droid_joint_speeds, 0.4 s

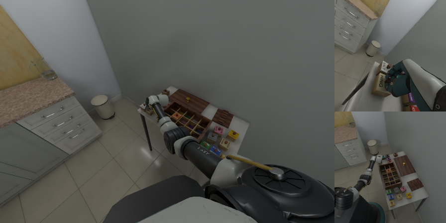R joints 45 -6 45 14 -42 -24, 704 -117 61, 21 8 -97, 91 34 22, 9, tips 15 34 124, 24 58 126, 6 58 125, -10 40 63, -21 39 57. Torso joints 447. Base. Camera 67 -30 699, 63 -23 -74, -35 -94 0

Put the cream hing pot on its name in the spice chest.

[-0.03, 0.00, 0.10, -0.02, -0.07, 0.03, 1.00, 0.000, 0.000, 0.000, -0.002, -0.003, 0.000, 0.000, 0.000, 0.000, 0.000, 0.000, -0.010, -0.002, 0.004, -0.009, 0.000, 0.000, 0.000, 0.000]
